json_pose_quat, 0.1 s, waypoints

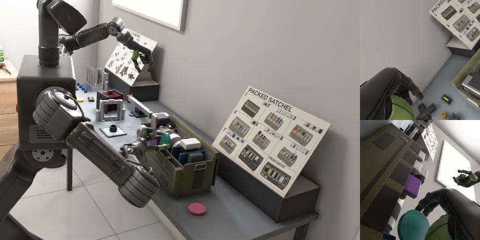R 440 13 175, 98 19 0, -19 98 12, 55, tips 15 9 125, 24 80 125, 6 79 125, -10 42 56, -22 41 51. L 418 356 362, 17 -4 -99, -97 15 -17, 14, tips 15 -26 124, 15 -68 125, 6 -43 74, -10 -40 66, -22 -39 59. Base. Camera 44 -1255 814, 31 87 -38, 95 -29 12
{"right": {"position": [0.440, 0.013, 0.175], "rotation": [0.700, -0.026, 0.705, 0.108], "gripper": 0.055, "thumb": [0.015, 0.009, 0.125], "index": [0.024, 0.080, 0.125], "middle": [0.006, 0.079, 0.125], "ring": [-0.010, 0.042, 0.056], "little": [-0.022, 0.041, 0.051]}, "left": {"position": [0.418, 0.356, 0.362], "rotation": [0.052, -0.649, 0.756, -0.069], "gripper": 0.014, "thumb": [0.015, -0.026, 0.124], "index": [0.015, -0.068, 0.125], "middle": [0.006, -0.043, 0.074], "ring": [-0.010, -0.040, 0.066], "little": [-0.022, -0.039, 0.059]}, "base": [0.000, 0.000, 0.000]}

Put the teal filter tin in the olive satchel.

{"right": {"position": [0.442, 0.015, 0.151], "rotation": [0.700, -0.026, 0.706, 0.108], "gripper": 0.040, "thumb": [0.016, 0.031, 0.122], "index": [0.023, 0.068, 0.124], "middle": [0.006, 0.067, 0.123]}, "left": {"position": [0.418, 0.355, 0.362], "rotation": [0.054, -0.645, 0.759, -0.069], "thumb": [0.015, -0.027, 0.124], "index": [0.015, -0.067, 0.125], "middle": [0.006, -0.044, 0.074], "ring": [-0.010, -0.041, 0.065], "little": [-0.021, -0.039, 0.059]}}
